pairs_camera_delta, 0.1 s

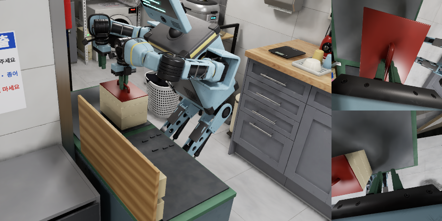R -334 -236 1772, -7 87 49, -59 -44 68, 24. L -206 -116 1636, -8 87 49, 80 -24 55, 11. Base. Camera 903, 8 -87 -49

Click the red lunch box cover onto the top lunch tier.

R: position x=+0 y=+0 z=+0 | L: position x=+0 y=+0 z=+0 grip=+33 | base forward=+0 left=+0 turn_left=+0.0
